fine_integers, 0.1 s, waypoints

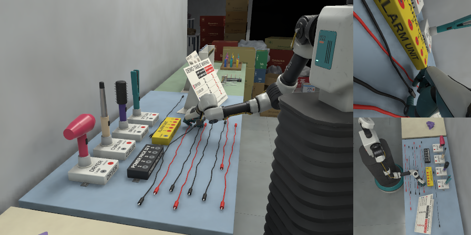R 355 -571 803, -31 -47 -83, 84 -55 0, 13, tips 17 27 107, 17 67 108, 6 43 74, -10 40 66, -21 39 60. Base. Camera 628 855 1379, -12 -93 -34, -99 12 0
35531,-57143,80307,24303,13187,-7447,1330,1732,2682,10655,1739,6699,10828,642,4325,7403,-996,4037,6585,-2107,3912,5975,0,0,0

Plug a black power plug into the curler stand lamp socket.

35531,-57143,79907,24327,13174,-7347,1345,1734,2662,10656,1739,6704,10823,641,4377,7350,-998,4037,6598,-2135,3931,5823,14,16,6
